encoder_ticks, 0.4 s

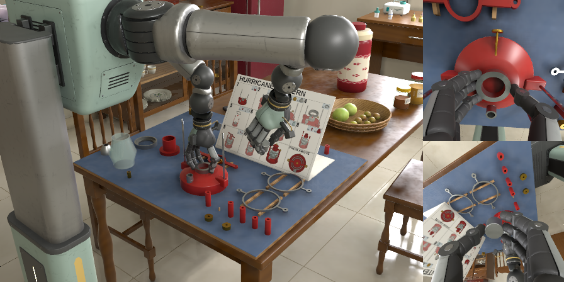R joints 98 74 -117 124 -52 -1 -24, 429 -270 266, 13 35 -93, -94 35 0, 27, tips 0 -22 145, 23 20 147, 0 23 147, -23 20 147. L joints 79 2 -124 80 -55 -6 -101, 462 4 82, 0 2 -100, -1 -100 -2, 54, tips 0 36 145, 23 -28 146, 0 -36 147, -23 -25 146. Torso joints 888. Base. Camera -554 -956 863, 67 60 -44, 66 -75 -3
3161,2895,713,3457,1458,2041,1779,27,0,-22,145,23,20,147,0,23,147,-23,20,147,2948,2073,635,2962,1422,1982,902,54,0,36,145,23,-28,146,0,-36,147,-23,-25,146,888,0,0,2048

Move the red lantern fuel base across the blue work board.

3161,2895,713,3457,1458,2041,1780,12,0,-21,145,23,20,147,0,20,146,-23,20,147,2948,2073,633,2962,1423,1981,902,62,0,41,145,23,-33,146,0,-40,147,-23,-30,146,888,0,0,2048
